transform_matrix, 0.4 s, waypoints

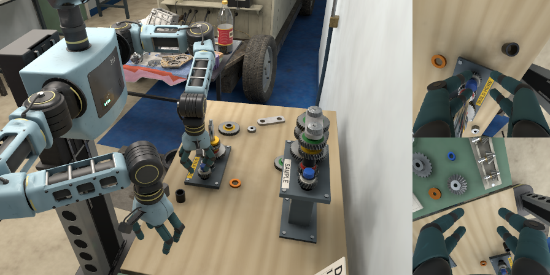R 367 -385 166, 0 0 -100, -93 37 0, 57, tips 19 -36 131, 19 36 131, -19 37 131, -19 -37 131. L 382 -45 88, 0 0 -100, -94 -33 0, 29, tips 18 22 131, 19 -23 131, -19 -23 131, -19 23 131. Base. Camera 605 -865 828, -18 78 -60, 98 19 -5
right matrix: -0.367 -0.930 -0.004 0.367 -0.930 0.367 -0.001 -0.385 0.002 0.004 -1.000 0.166; gripper: 0.057; thumb: 0.019 -0.036 0.131; index: 0.019 0.036 0.131; middle: -0.019 0.037 0.131; ring: -0.019 -0.037 0.131
left matrix: 0.334 -0.943 0.002 0.382 -0.943 -0.334 0.000 -0.045 0.000 -0.002 -1.000 0.088; gripper: 0.029; thumb: 0.018 0.022 0.131; index: 0.019 -0.023 0.131; middle: -0.019 -0.023 0.131; ring: -0.019 0.023 0.131
base: 0.000 0.000 0.000

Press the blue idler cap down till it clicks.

right matrix: -0.366 -0.930 -0.004 0.367 -0.930 0.366 -0.003 -0.385 0.005 0.003 -1.000 0.166; thumb: 0.019 -0.037 0.130; index: 0.019 0.037 0.131
left matrix: 0.337 -0.941 0.003 0.381 -0.941 -0.337 -0.002 -0.046 0.003 -0.002 -1.000 0.076; ring: -0.019 0.024 0.131
